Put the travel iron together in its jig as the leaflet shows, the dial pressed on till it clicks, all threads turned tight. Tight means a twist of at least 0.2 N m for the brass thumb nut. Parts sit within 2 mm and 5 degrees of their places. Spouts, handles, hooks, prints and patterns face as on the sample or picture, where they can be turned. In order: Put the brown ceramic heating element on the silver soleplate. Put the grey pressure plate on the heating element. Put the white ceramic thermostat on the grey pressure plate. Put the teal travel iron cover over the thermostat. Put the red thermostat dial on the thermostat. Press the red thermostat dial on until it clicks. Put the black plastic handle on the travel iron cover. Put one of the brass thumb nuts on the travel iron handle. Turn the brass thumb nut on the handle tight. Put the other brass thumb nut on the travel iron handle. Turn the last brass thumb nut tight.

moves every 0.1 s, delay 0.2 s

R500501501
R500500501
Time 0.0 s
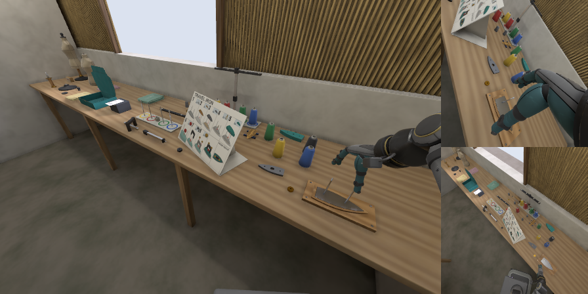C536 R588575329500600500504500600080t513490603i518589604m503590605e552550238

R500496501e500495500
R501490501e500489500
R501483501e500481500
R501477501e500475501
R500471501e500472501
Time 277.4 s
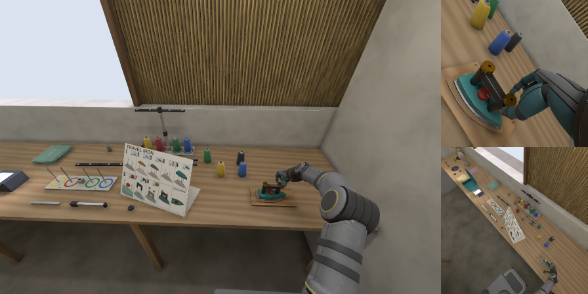C536 R581668398500600501478500597017t509518605i517558605m506537559e575585305

Rt506513499i495488497
Rt511515498i491485495
Rt513509499i493489496
hold
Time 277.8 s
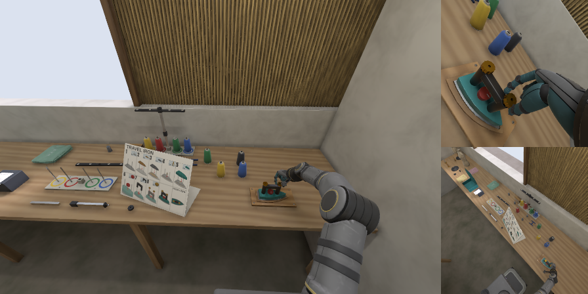C536 R581668398500600501478500597004t499527605i526549605m506537559e575585305

Rt513509498i495490496
Rt512511497i494489495
Rt512512496i493489495
Rt512513495
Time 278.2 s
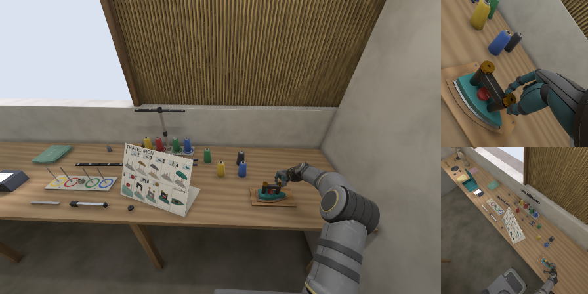C536 R581668398500600501478499597005t503525605i524550605m506537559e575585305

Rt512514495i494487494
Rt511515495i496486495
hold
Rt504500500i499501500
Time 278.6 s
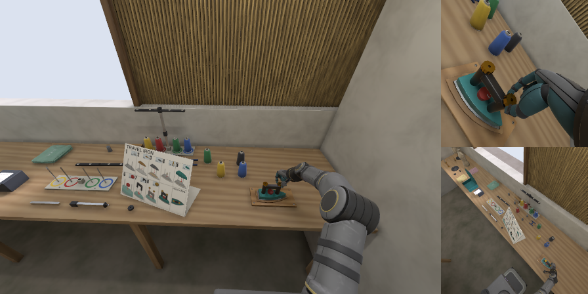C536 R581668398500600501478499597010t508522605i517553606m506537559e575585305

Rt502496500i500503500
R500501500t500495500i500504500
Rt496497499i503503499
Rt490500500i509500500
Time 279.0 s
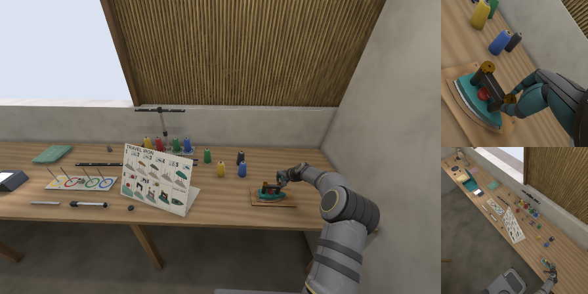C536 R581668398500600501478499597013t515520605i512556606m506537559e575585305

Rt485504500i513496500
Rt486507500i513493500
Rt493509500i506492499
Rt503512499i498489498
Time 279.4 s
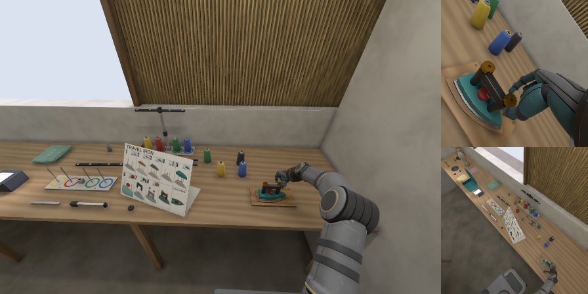C536 R581668398500600501478499597016t506519605i521558606m506537559e575585305

Rt510515498i492486496
Rt513510499
hold
Rt512509499i494490496
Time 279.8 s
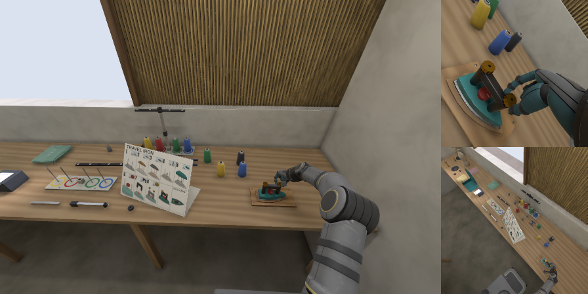C536 R581668398500600501478500597003t500527604i525549605m506537559e575585305

Rt512511497
Rt513512497i494489495
Rt513513496i494489495
Rt512514495
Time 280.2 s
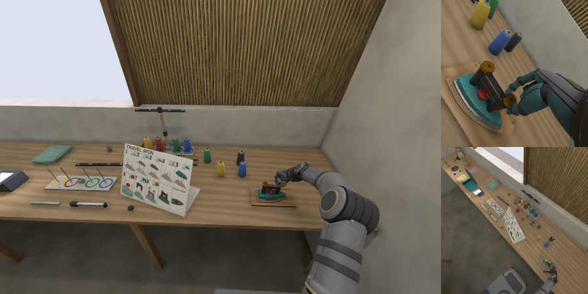C536 R581668398500600501478499597006t503525605i522550605m506537559e575585305

Rt512515495i495487495
hold
Rt505500500i496501500
Rt503498500i498503500
